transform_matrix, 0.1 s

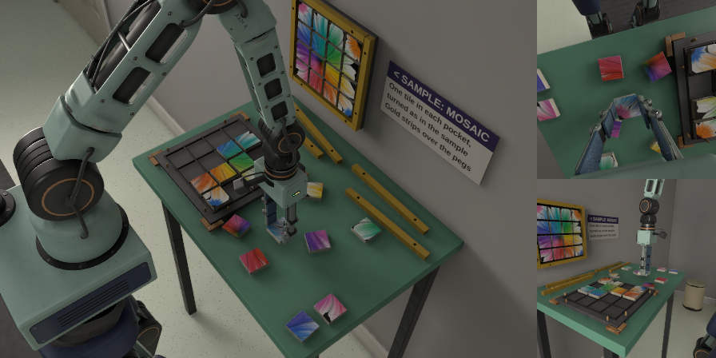R 396 -61 53, 0 0 -100, -2 100 0, 46. Base. Camera -58 -628 1035, 39 53 -75, 80 -60 0
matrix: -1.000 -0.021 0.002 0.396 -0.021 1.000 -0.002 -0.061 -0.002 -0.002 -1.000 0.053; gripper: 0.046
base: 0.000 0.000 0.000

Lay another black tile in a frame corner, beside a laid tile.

matrix: -0.980 -0.199 0.001 0.408 -0.199 0.980 -0.001 -0.024 -0.001 -0.001 -1.000 0.064; gripper: 0.037
